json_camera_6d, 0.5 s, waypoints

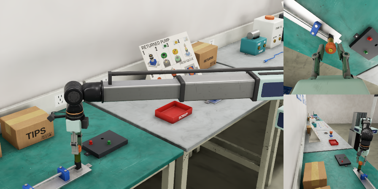R -248 201 1541, -2 91 42, 12 -42 90, 41. Base. Camera 949, 2 -91 -42
{"arm": {"position": [-0.248, 0.201, 1.541], "rotation": [-0.993, -0.063, 0.098, 0.115, -0.416, 0.902], "gripper": 0.041}, "base": [0.000, 0.000, 0.000]}

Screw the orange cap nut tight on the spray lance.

{"arm": {"position": [-0.247, 0.201, 1.541], "rotation": [-0.995, -0.054, 0.079, 0.095, -0.417, 0.904], "gripper": 0.003}, "base": [0.000, 0.000, 0.000]}
